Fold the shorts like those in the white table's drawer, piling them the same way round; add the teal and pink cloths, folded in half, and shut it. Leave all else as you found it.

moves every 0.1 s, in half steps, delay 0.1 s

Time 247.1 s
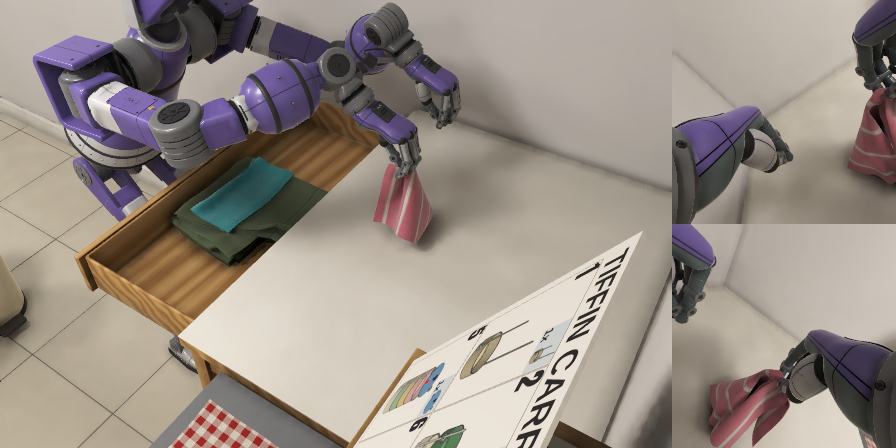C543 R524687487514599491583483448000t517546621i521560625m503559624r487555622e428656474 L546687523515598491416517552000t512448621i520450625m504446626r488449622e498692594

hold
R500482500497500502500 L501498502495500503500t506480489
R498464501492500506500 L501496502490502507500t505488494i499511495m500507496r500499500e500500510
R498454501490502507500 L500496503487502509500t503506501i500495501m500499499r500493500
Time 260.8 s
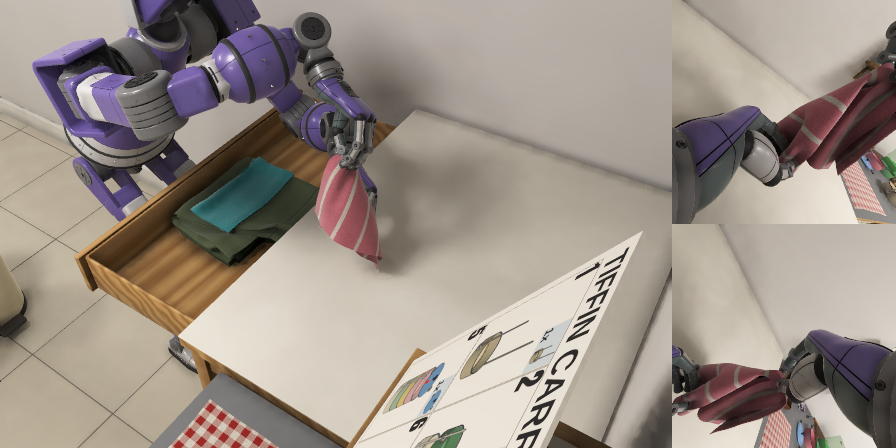C543 R498668466480583448585489449000t517546621i521560625m503559624r487555622e419639470 L495710475453532418412480543009t517460620i521439623m504432624r487433622e472725588

L497502495t501492498r500504500
L498502497t500496499i500507498m500503500r500504500
L499500498t499500501i500505500m500501501r500504500
Lt499504502i500503500r500504500
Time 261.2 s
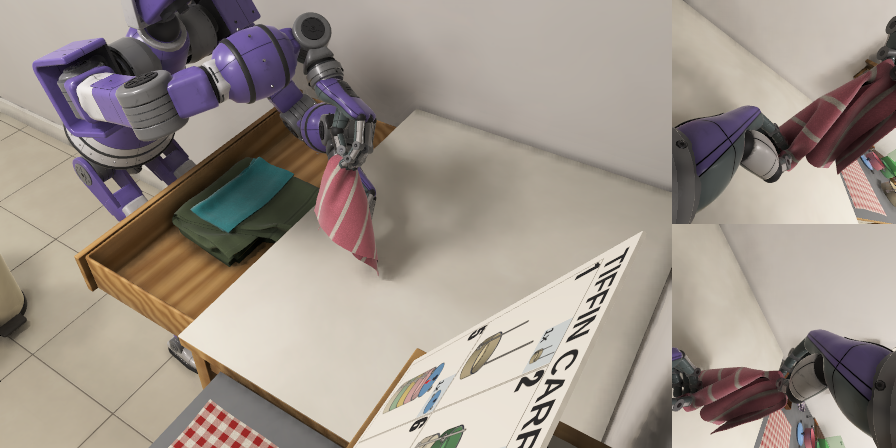C543 R498668466480583448585489449000t517546621i521560625m503559624r487555622e419639470 L494710474453532418412480543000t517455619i521441623m504438623r487438622e472725588

Lt499505502i500502500m500500501
Lt499506502i499500500r500500499
L499500498t499508503i500497501m500499501r500497500
Lt499509503i500495502m500498501r500495500
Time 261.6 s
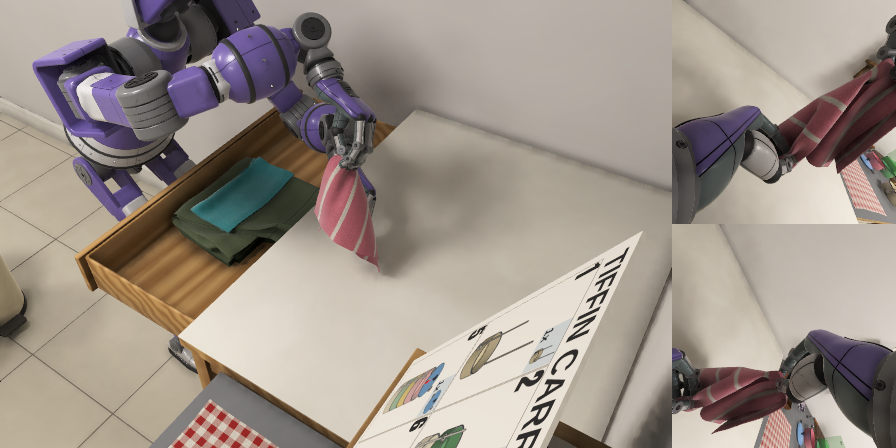C543 R498668466480583448585489449000t517546621i521560625m503559624r487555622e419639470 L494710474453532418412480543004t516460621i521442624m504439624r487441622e472725588

Lt499507502
Li500497500
hold
hold
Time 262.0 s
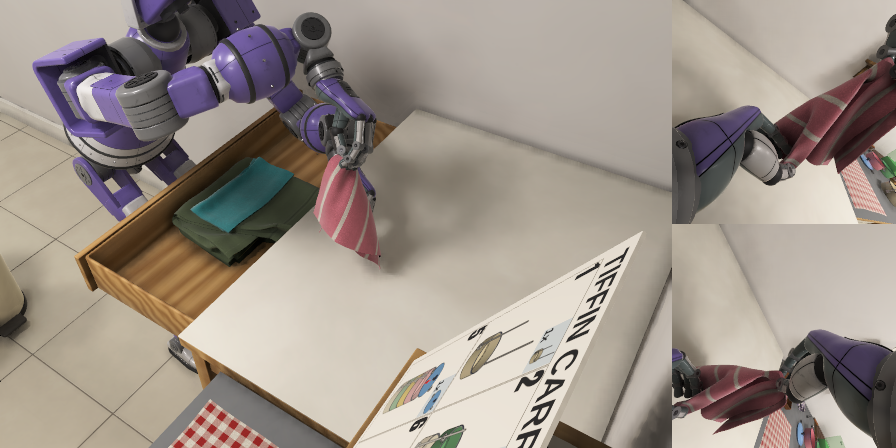C543 R498668466480583448585489449000t517546621i521560625m503559624r487555622e419639470 L494710474453532418412480543016t515469624i521438626m504437625r487437622e472725588

hold
hold
hold
hold
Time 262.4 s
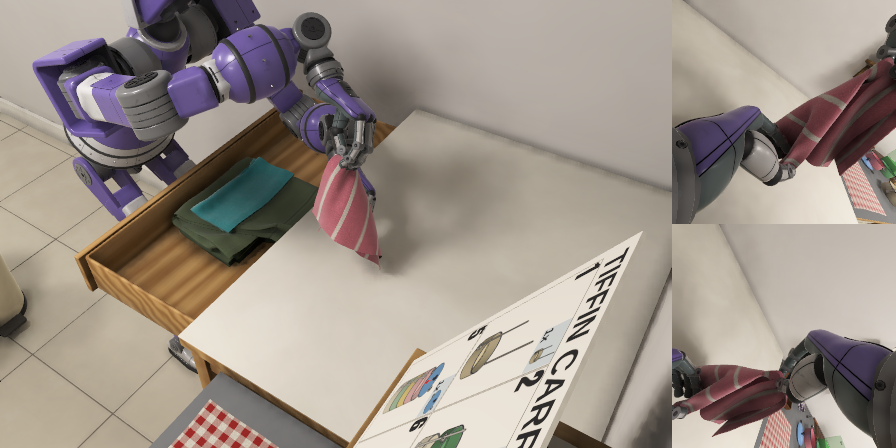C543 R498668466480583448585489449000t517546621i521560625m503559624r487555622e419639470 L494710474453532418412480543017t515469624i521437625m504437625r487437622e472725588

hold
hold
hold
hold
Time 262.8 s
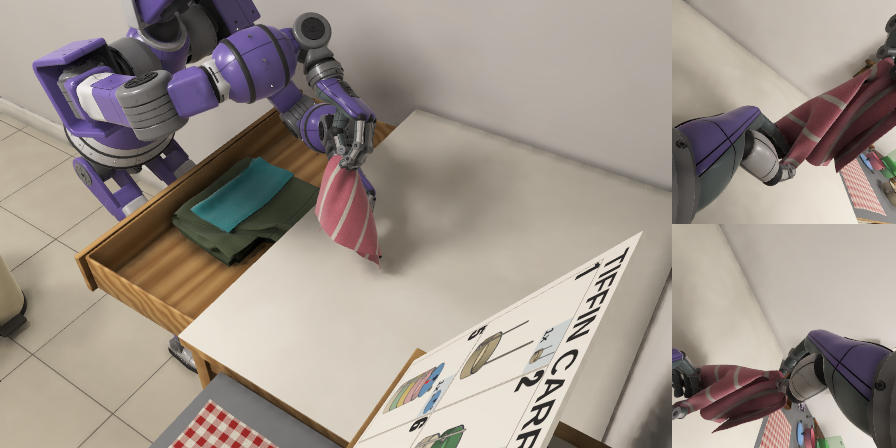C543 R498668466480583448585489449000t517546621i521560625m503559624r487555622e419639470 L494710474453532418412480543017t515469624i521437625m504437625r487437622e472725588

hold
L498496497i500501500e506496501
L497492495m500501500r500501500e510492500
L497488492e509492496
L497488492t500499500e505494494
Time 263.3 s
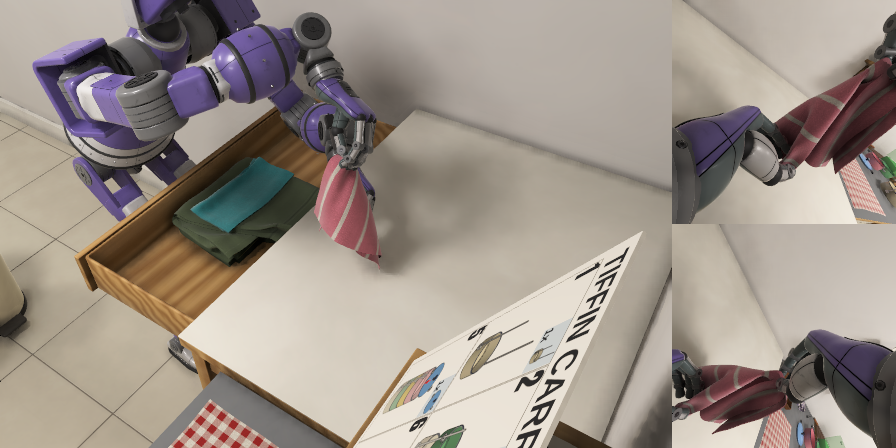C543 R498668466480583448585489449000t517546621i521560625m503559624r487555622e419639470 L494710473453532418412480543017t515469624i521437625m504437625r487437622e473724588

Le501496494
L499498498
hold
hold
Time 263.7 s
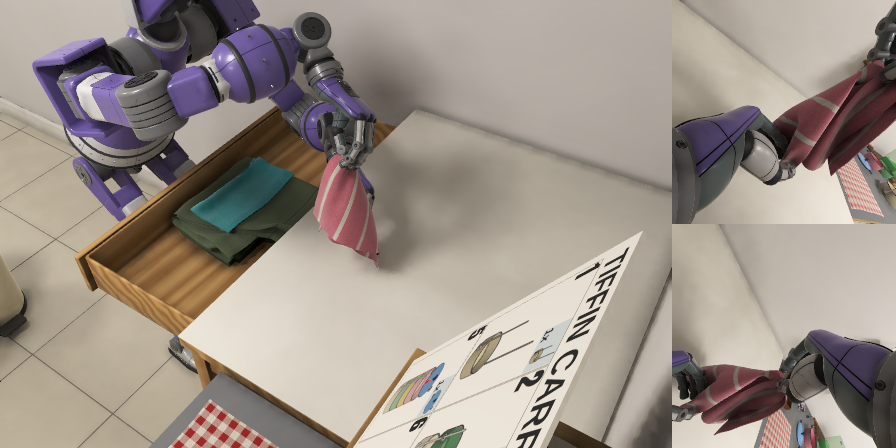C543 R498668466480583448585489449000t517546621i521560625m503559624r487555622e419639470 L493708472453532418412480543015t515468624i521438625m504438625r487437622e474723587

hold
hold
hold
hold
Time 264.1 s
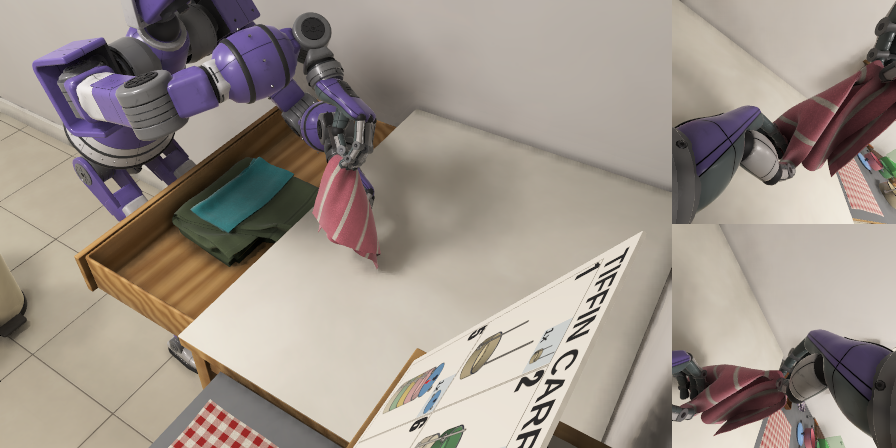C543 R498668466480583448585489449000t517546621i521560625m503559624r487555622e419639470 L493708472453532418412480543015t515468624i521438625m504438625r487437622e474723587

hold
hold
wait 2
Lt500499500m500502500r500502500
Lt500497500m500501500r500505500
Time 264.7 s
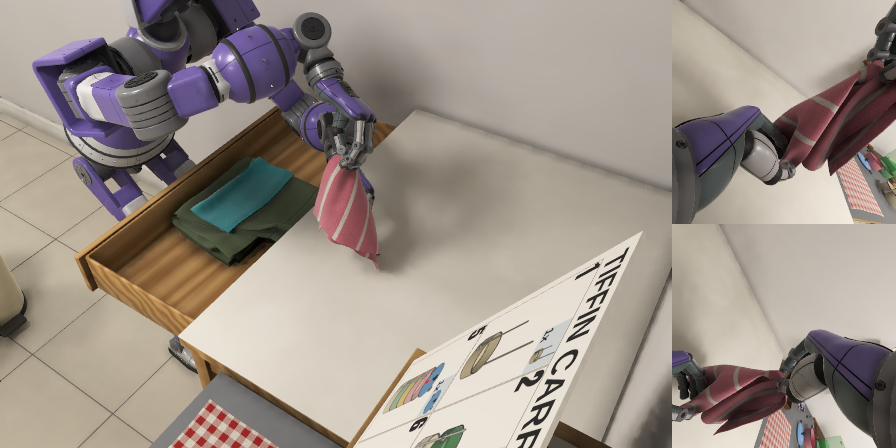C543 R498668466480583448585489449000t517546621i521560625m503559624r487555622e419639470 L493708472453532418412480543015t515468624i521438625m504438625r487437622e474723587

L499500498t501491498i500504499m500502499
Lt501486495i500508498m500504498r500504500
Lt501487496
Lm500503499
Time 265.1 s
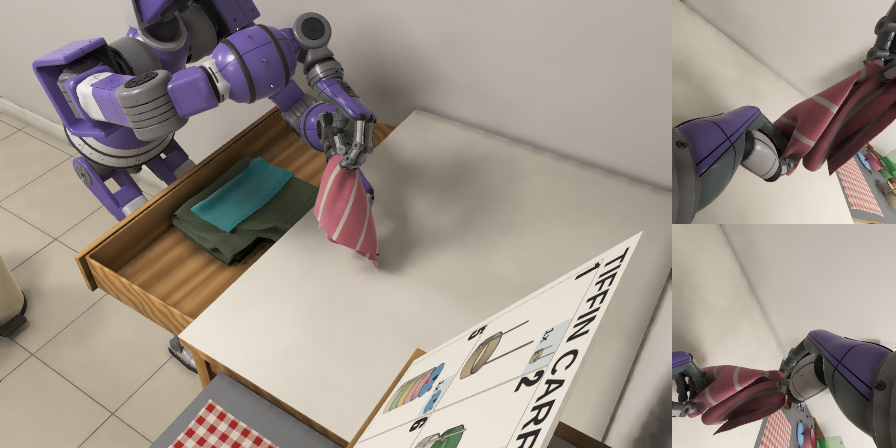C543 R498668466480583448585489449000t517546621i521560625m503559624r487555622e419639470 L493708472453532418412480543001t516458622i521443624m504441624r487443622e473723586

Lt501494498i500504499r500501500
L499500498t501494498i500505499m500503500r500502500
Lt501493497
Li499506498m500503499
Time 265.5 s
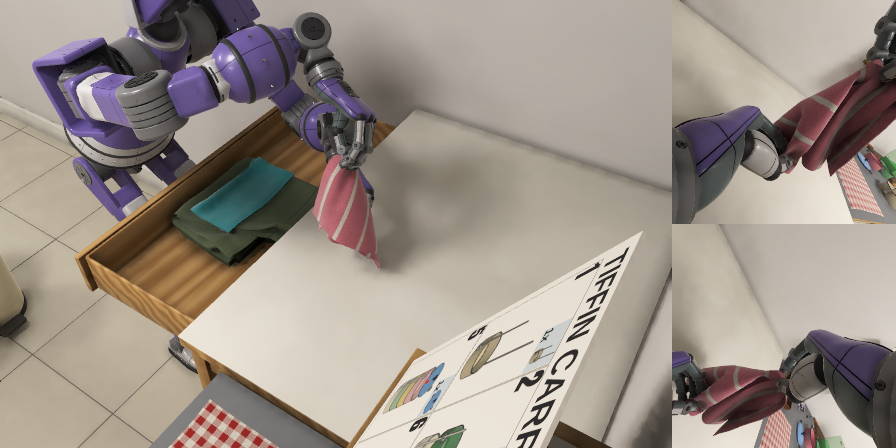C543 R498668466480583448585489449000t517546621i521560625m503559624r487555622e419639470 L493708472453532418412480543000t516457622i521442624m504442624r487444622e473723586

Lt500492497i499506498m500503499r500501500
Lr500501500
Lm500503499
hold
Li500507498
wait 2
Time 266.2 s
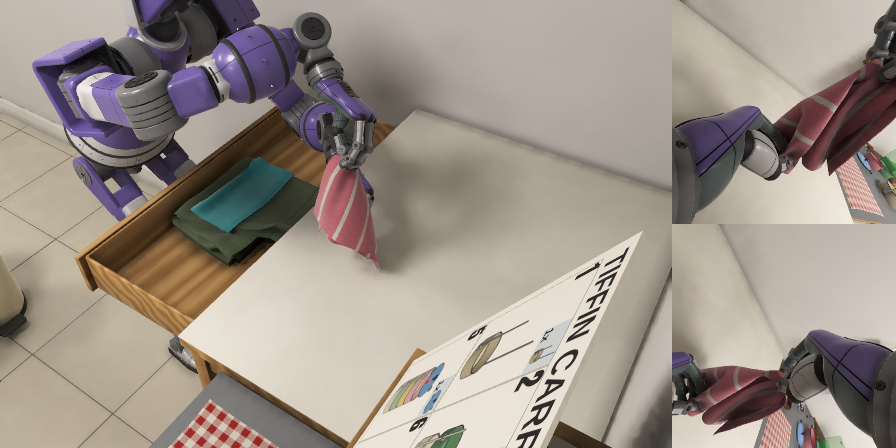C543 R498668466480583448585489449000t517546621i521560625m503559624r487555622e419639470 L493708472453532418412480543000t516457622i521443625m504443624r487446622e473723586

Lm500503499r500501500
hold
hold
R500496500 L510494510503500498500t501491497
R499490498497498500500 L520488522507500493500
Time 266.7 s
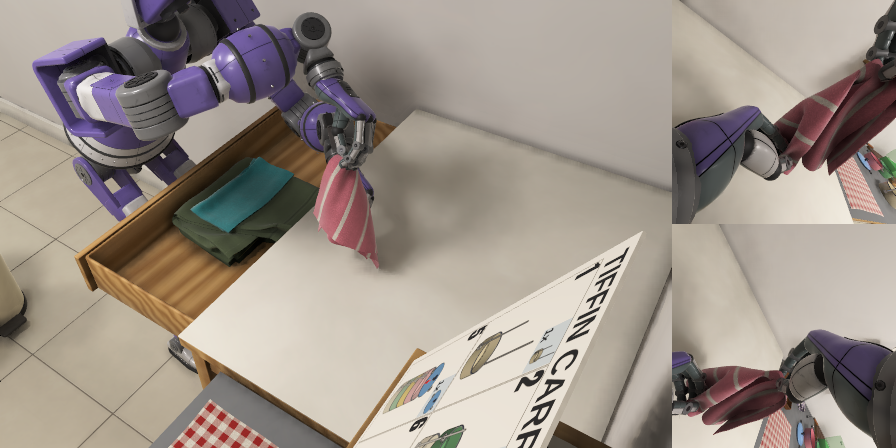C543 R498668466480583448585489449000t517546621i521560625m503559624r487555622e419639470 L493708472453533418412480543000t516457622i521443625m504444624r487447622e473723586

R499488498 L527484528509502489500m500503499
R499490498499498498500 L524482527510502490500
R499492498 L526482526510502490500m500504499
R499494498 L524482524512502489500i499508498r500501500
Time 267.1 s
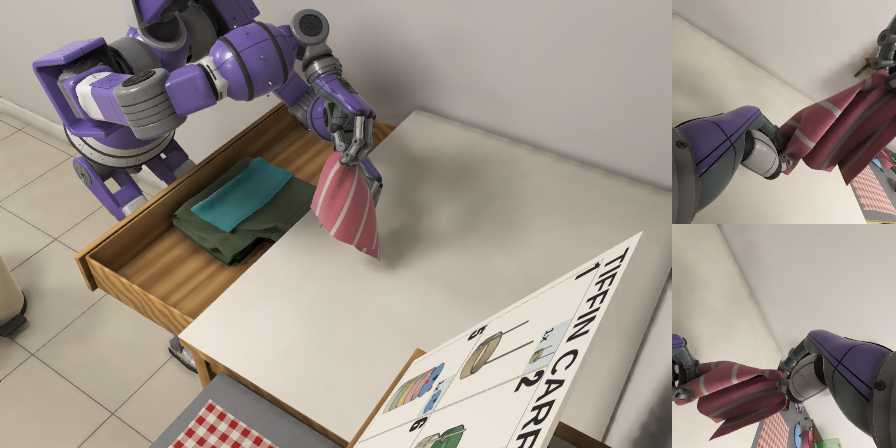C543 R498665465482583447586487450000t517546621i521560625m503559624r487555622e418639470 L498705478455541421411483542000t516457622i521443625m504444625r487447622e478720589

R502496499500500497500 L526480523514502485500i499508497
R502496499502500496500 L526478523516504484500t501490496
R502498499505500497500 L525478522517504483500i500508497m501504498r500501500
R502498499505500497500 L525478522517504483500
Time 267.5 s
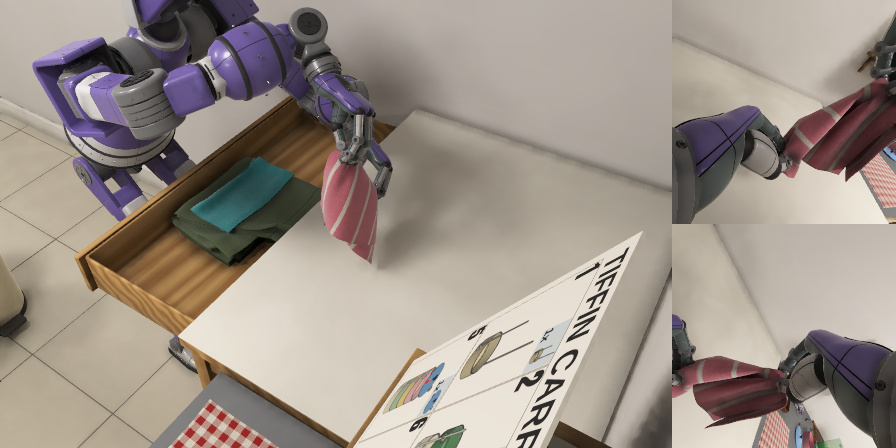C543 R498665465483584448586486450000t517546621i521560625m503559624r487555622e418638470 L504701483458553426410488542000t516457622i520443625m504444625r487448622e484714591

R502498499505500497500 L525476522517504483500
R502498499505500497500 L525476522519502482500
R502500496505500497500 L525478519519502482500
R502502496505500497500 L524478517517504483500
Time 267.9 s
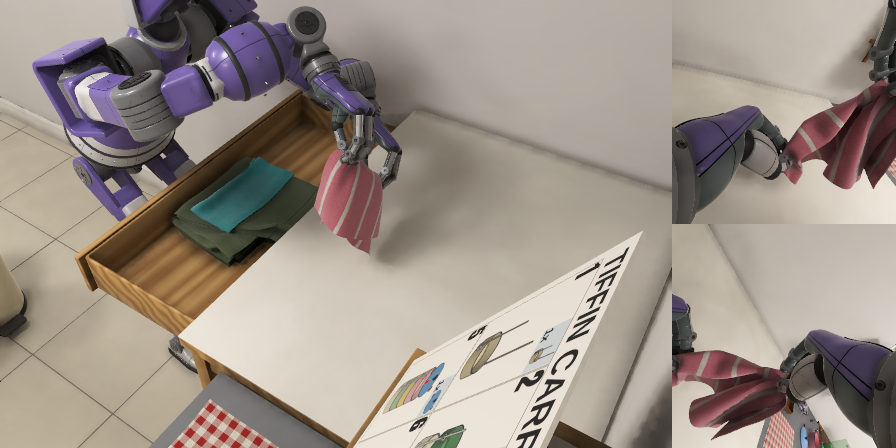C543 R498664465485586451585486450000t517546621i521560625m503559624r487555622e417639469 L508698487464566434410493543000t516457622i521443625m505445625r487449622e489707591

R502504496508500494500 L523480518519504482500
R502506499510500493500 L523480518519502482500
R502510499510500493500 L523482518518502480500e521460502
R503516498511500492500 L524484517520504479500
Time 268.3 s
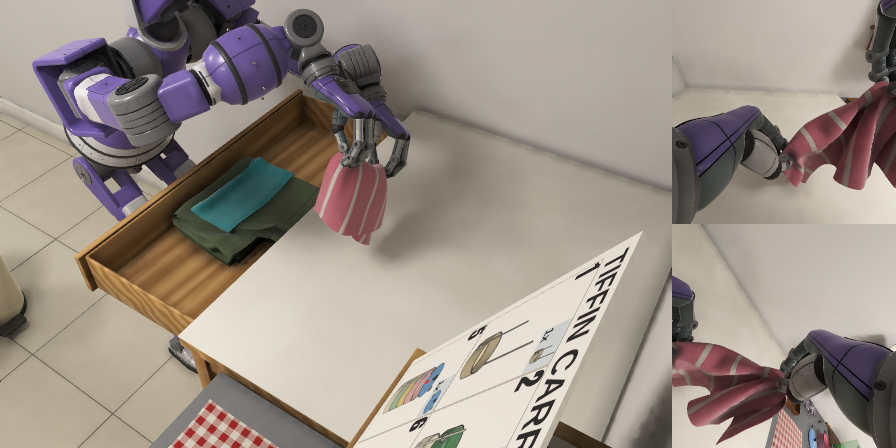C543 R499665465489589456585486449000t517546621i521560625m503559624r487555622e416640468 L514694492473579445410500545000t516457622i521443625m505445625r487449622e494700591

R503520498511500492500 L524484517521504481500
R503524498511500492500 L520484515519504482500
R503524498511500492500 L518484515519504482500
R504524499511498492500e489512488 L516486513518502480500
